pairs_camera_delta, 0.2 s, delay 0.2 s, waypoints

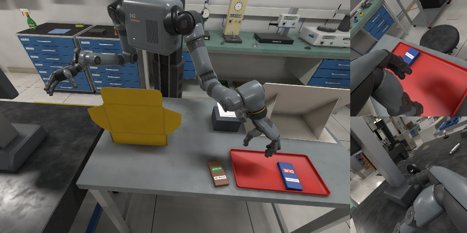R -541 -138 770, 29 88 -38, -94 20 -26, 96, tips 17 -13 122, 29 104 124, 6 107 125, -18 107 122. L 311 118 612, -10 75 65, -88 -37 30, 63, tips 17 -7 124, 27 -86 125, 6 -87 125, -16 -86 121. Base. Camera 584, 3 -75 -66

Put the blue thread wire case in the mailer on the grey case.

R: position x=-1 y=+0 z=+0 thumb thumb_x=+0 thumb_y=+0 thumb_z=+0 index index_x=+0 index_y=+2 index_z=+0 ring ring_x=+0 ring_y=+0 ring_z=+0 | L: position x=+90 y=+43 z=-29 rotation rx=-1.4 ry=-8.8 rz=-10.7 grip=+1 index index_x=+0 index_y=+0 index_z=+0 middle middle_x=+0 middle_y=+0 middle_z=+0 ring ring_x=+0 ring_y=+0 ring_z=+0 | base forward=+0 left=+0 turn_left=+0.0
